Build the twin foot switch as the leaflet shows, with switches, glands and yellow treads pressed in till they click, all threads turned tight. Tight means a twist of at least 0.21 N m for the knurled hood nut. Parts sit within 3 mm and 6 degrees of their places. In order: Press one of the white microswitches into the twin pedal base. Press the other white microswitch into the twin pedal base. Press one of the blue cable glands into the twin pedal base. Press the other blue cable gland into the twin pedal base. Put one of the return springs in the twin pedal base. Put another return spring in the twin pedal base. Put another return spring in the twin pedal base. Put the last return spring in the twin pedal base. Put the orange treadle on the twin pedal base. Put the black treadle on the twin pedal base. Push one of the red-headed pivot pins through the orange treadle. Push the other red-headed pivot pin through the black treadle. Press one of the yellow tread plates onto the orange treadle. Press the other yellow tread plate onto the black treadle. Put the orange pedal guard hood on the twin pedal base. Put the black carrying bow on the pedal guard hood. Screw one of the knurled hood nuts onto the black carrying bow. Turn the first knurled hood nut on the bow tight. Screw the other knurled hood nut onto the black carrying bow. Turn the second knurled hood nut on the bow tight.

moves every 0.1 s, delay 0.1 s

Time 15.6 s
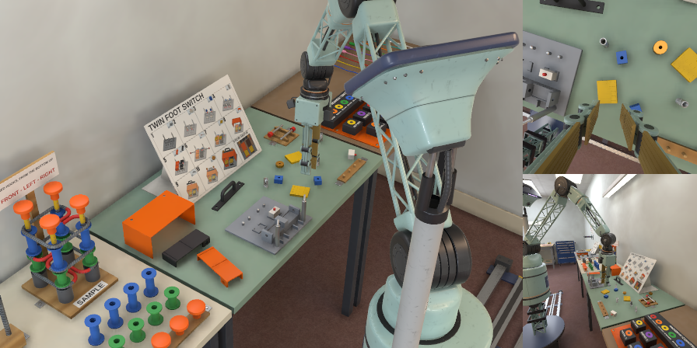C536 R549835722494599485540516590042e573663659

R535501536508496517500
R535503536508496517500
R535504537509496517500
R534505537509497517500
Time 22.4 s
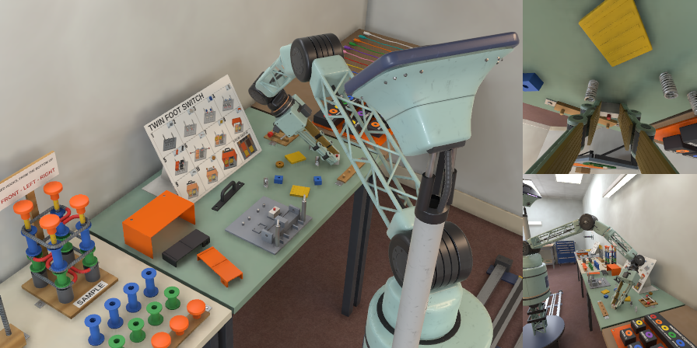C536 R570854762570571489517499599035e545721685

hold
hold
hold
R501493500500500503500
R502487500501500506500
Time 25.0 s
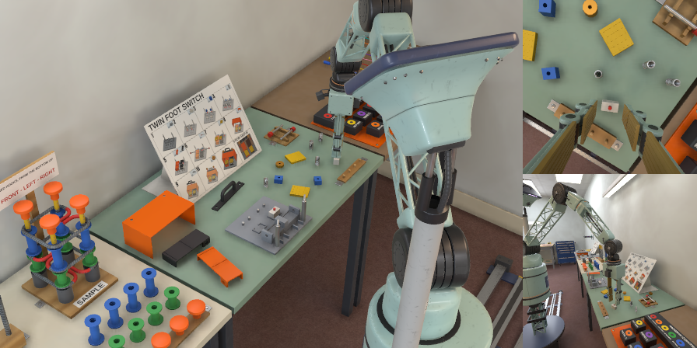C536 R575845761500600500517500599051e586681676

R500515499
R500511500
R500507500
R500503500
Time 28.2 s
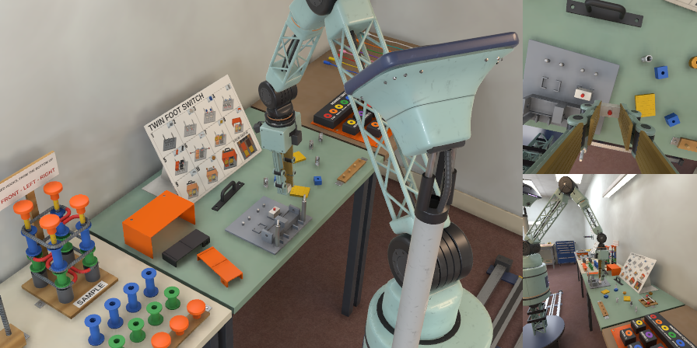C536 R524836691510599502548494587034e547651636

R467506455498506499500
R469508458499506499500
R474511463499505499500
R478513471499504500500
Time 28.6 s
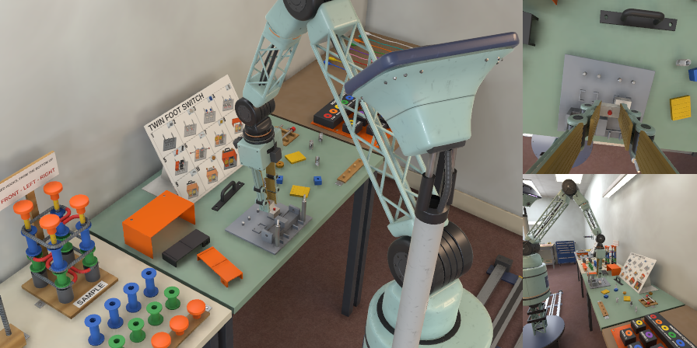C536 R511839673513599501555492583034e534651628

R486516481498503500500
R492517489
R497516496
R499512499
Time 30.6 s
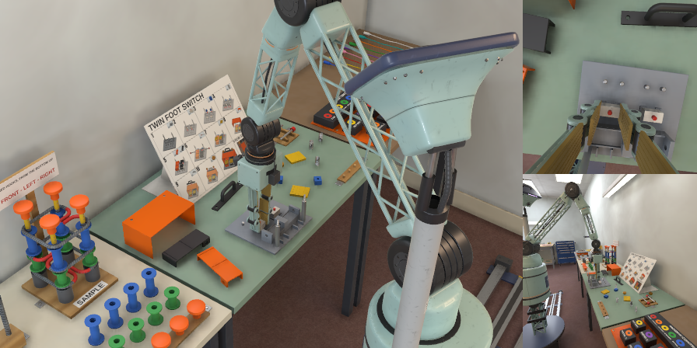C536 R508850667500600501558499581034e533655633

hold
R500504500
R500507500
R500510500
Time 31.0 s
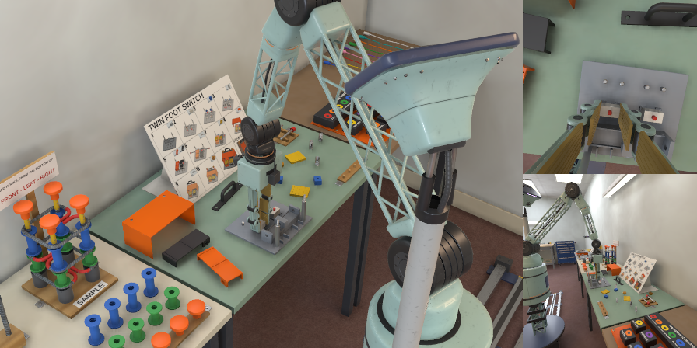C536 R508850667500600500558500581034e533656633

R500513500
R500515500
R500516500
R500516500500500500500
hold
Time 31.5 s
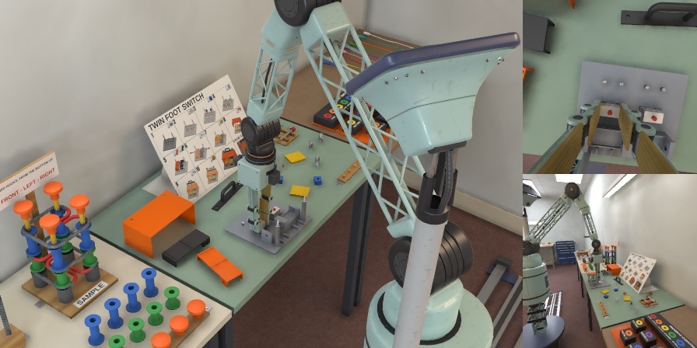C536 R508850667500600500558500581034e533656633

R500512500
R500508500
R500503500
R500499500
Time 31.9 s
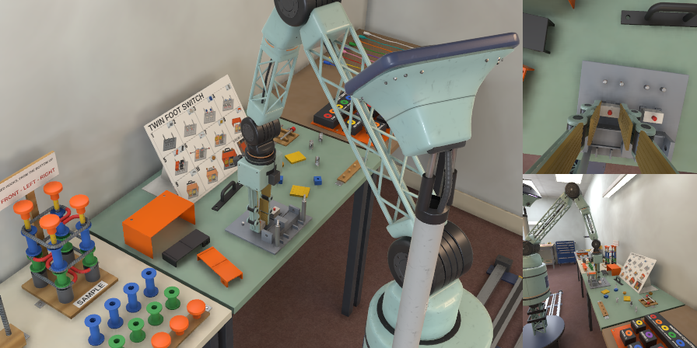C536 R508850667500600500558500581034e533656633

R500498500
hold
hold
R500498500500500500510
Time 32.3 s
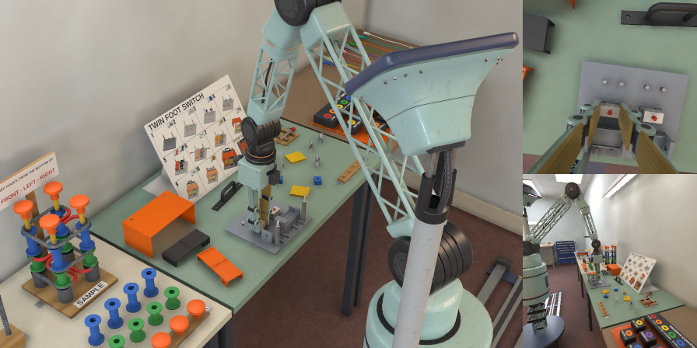C536 R508850667500600500558500581034e533656633

R500498500500500500506
hold
hold
hold
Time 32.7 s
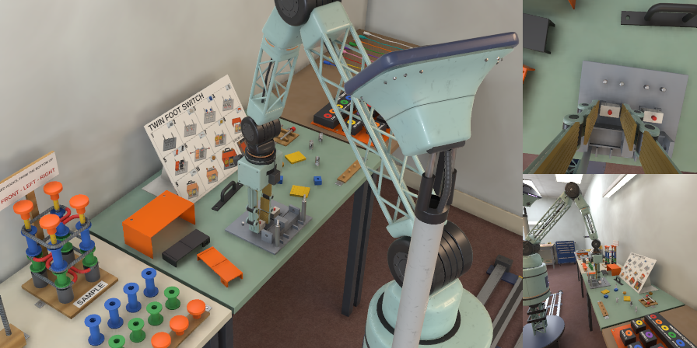C536 R508850667500600500558500581045e533655633

hold
hold
hold
hold
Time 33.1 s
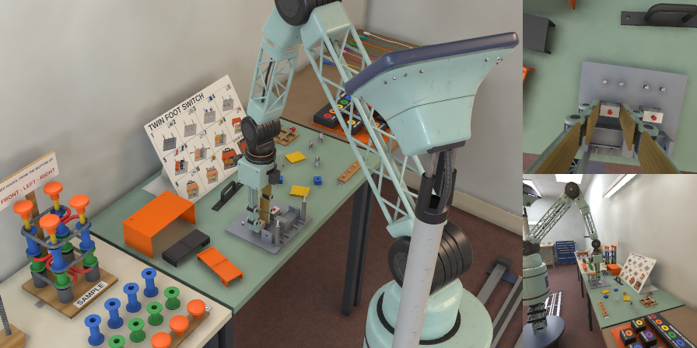C536 R508850667500600500558500581041e533655633

hold
R500491500
R501482502500500500497
R503477509500498503500
R505479518501496506500
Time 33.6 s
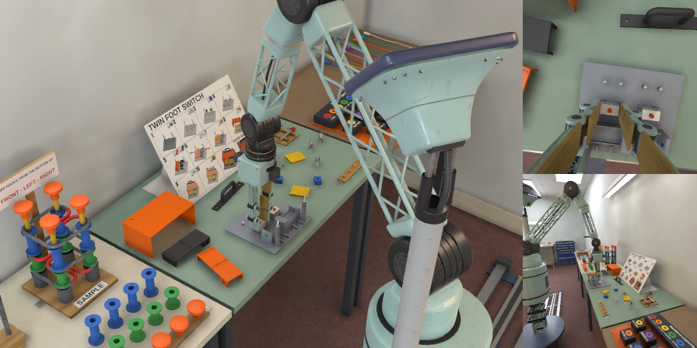C536 R508845667499600501558500582038e537651630

R508485522501495508500
R508489524501495509500
R508493526502495509500
R508493525502495509500
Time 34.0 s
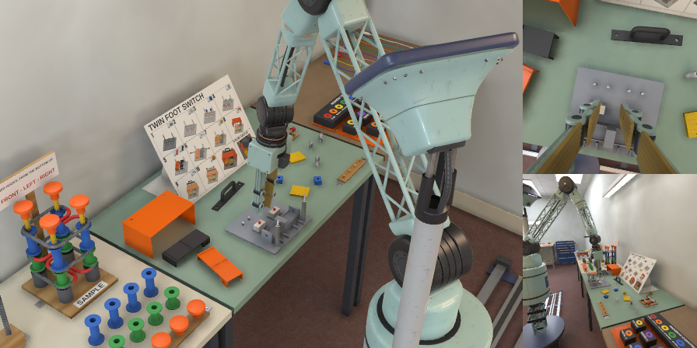C536 R511839677488599502552505586038e548648633

R508495524502495509500
R508497524503495508500
R508498524503495508500
R508498526503495509500
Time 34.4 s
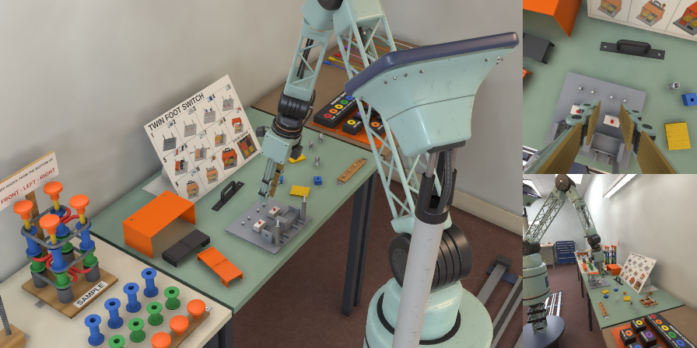C536 R514837687476597503544508589038e558649639

R509498528504494510500
R509499530505494511500
R509500533505494512500
R511502537506493513500
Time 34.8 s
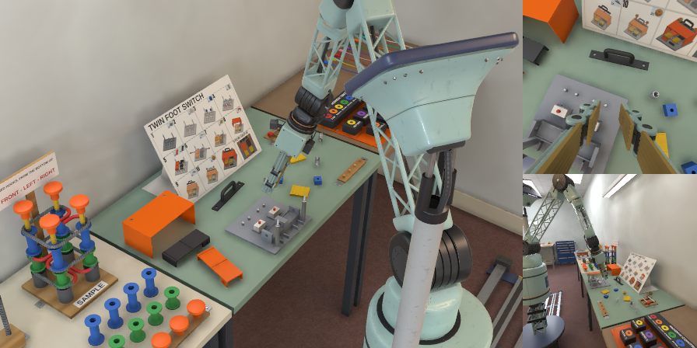C536 R517836698464593505536509593038e565651645

R513503541507492515500
R514505543507493516500
R513509543508493515500
R511511538508494514500
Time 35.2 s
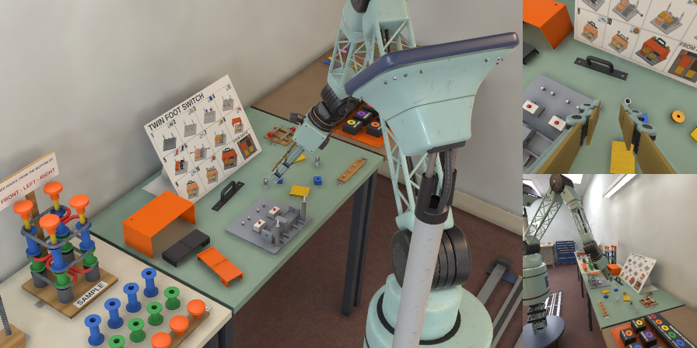C536 R523838717444582507523507597038e582664662

R509513531507495512500
R507515524506497509500
R505514516504498506500
R502512508503500504500
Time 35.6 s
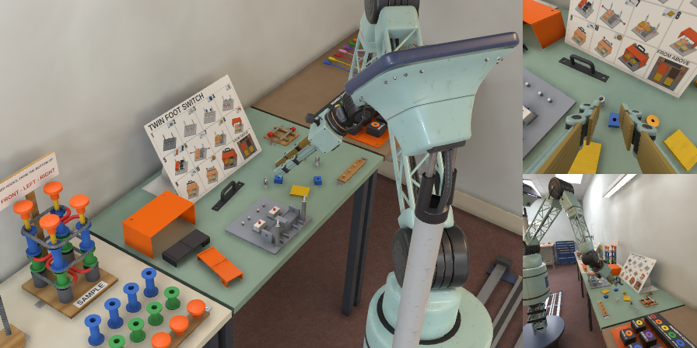C536 R527843729433573509515502599038e589674671

R501508503
R500504500
hold
R499501499500500500500
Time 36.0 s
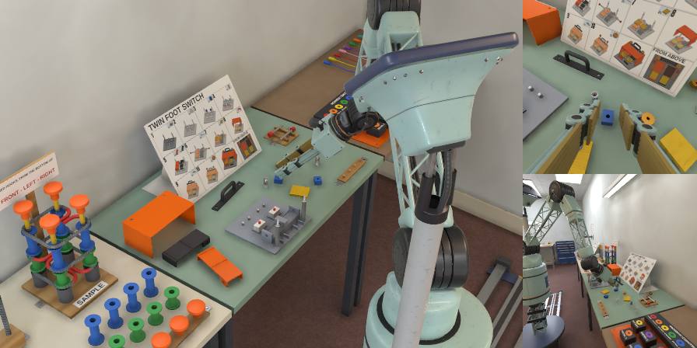C536 R527847731430571510515500599038e591679675

hold
R500504499
R501509499500501500500
R501513499
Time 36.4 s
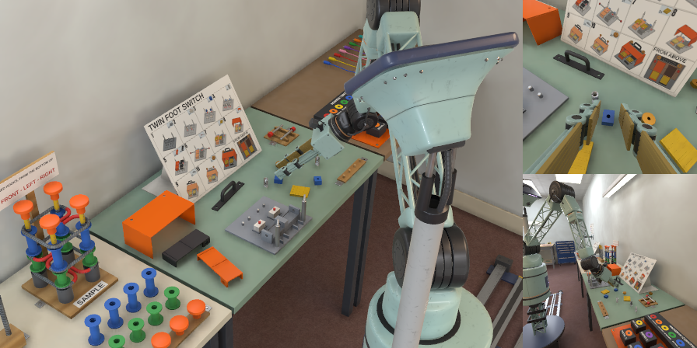C536 R527848731430571510515500599038e591680676

R500513499
R500511500
R500509500
R500505500
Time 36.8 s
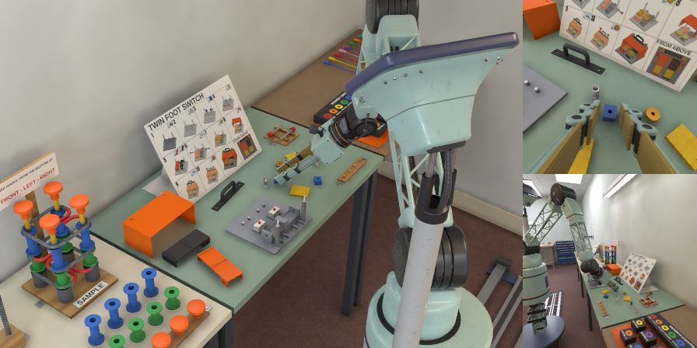C536 R527852731430570511516500599038e590683678

hold
R500500500
R500500500500500500462
hold
hold
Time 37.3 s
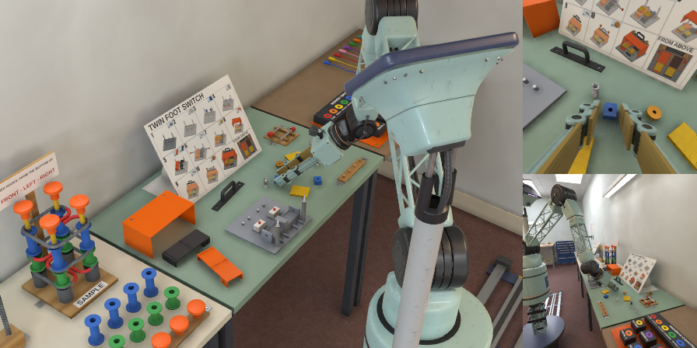C536 R527854731430570511516500599035e590684678

hold
hold
hold
hold
